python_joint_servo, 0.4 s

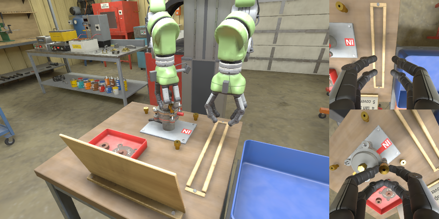R joints -31 1 44 70 115 154 96, 459 25 955, 0 0 -100, 64 77 0, 15, tips 18 -15 146, 18 16 146, -18 5 142, -18 -6 143. L joints 4 -19 57 78 116 152 23, 449 221 946, 0 0 -100, 0 100 0, 32, tips 18 24 147, 18 -24 146, -18 -23 146, -18 24 147. Torso joints 788. Base. Camera 973 296 1251, -77 -42 -47, -45 89 -5
right.servo_j([-0.535, 0.012, 0.765, 1.229, 2.007, 2.679, 1.667])
right.gripper.move(0.015)
right.move_thumb(0.018, -0.015, 0.146)
right.move_index(0.018, 0.016, 0.146)
right.move_middle(-0.018, 0.005, 0.142)
right.move_ring(-0.018, -0.006, 0.143)
left.servo_j([0.067, -0.337, 0.986, 1.353, 2.031, 2.661, 0.395])
left.gripper.move(0.032)
left.move_thumb(0.018, 0.024, 0.147)
left.move_index(0.018, -0.024, 0.146)
left.move_middle(-0.018, -0.023, 0.146)
left.move_ring(-0.018, 0.024, 0.147)
torso.move(0.788)
base.move(0.000, 0.000, 0.000)

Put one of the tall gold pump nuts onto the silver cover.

right.servo_j([-0.534, 0.020, 0.694, 1.319, 1.931, 2.766, 2.113])
right.gripper.move(0.000)
right.move_thumb(0.018, -0.002, 0.140)
right.move_index(0.018, -0.004, 0.137)
right.move_middle(-0.018, -0.004, 0.137)
right.move_ring(-0.018, 0.004, 0.138)
left.servo_j([0.067, -0.334, 0.983, 1.354, 2.033, 2.658, 0.397])
left.move_thumb(0.018, 0.025, 0.147)
left.move_middle(-0.018, -0.024, 0.146)
left.move_ring(-0.018, 0.025, 0.146)
